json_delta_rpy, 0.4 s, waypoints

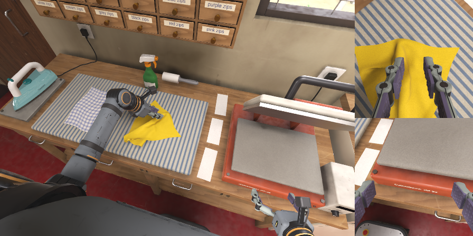R 325 -238 969, 77 17 -61, 19 -98 -4, 106. L 545 242 932, 44 -36 -82, -64 -77 0, 29. Camera 120 20 1589, 54 16 -83, 29 -96 0

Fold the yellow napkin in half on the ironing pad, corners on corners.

{"right": {"position": {"x": 0.0, "y": -0.2, "z": 0.0}, "rotation": {"roll": 0.0, "pitch": -0.1, "yaw": 0.0}}, "left": {"position": {"x": -27.5, "y": -102.5, "z": -51.1}, "rotation": {"roll": -0.4, "pitch": -0.4, "yaw": -4.7}}}
